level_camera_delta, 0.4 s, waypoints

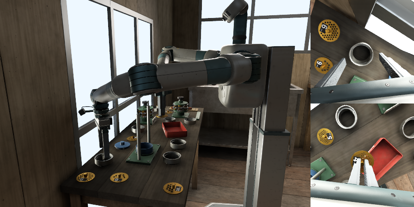R 36 384 1367, 0 100 1, 79 -1 61, 11. L -248 459 1006, 1 100 0, -39 0 92, 106. Base. Camera 1323, 0 23 97, 100 1 0

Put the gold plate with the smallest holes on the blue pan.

R501472330499500500490 L496505494500500501500 B500500500
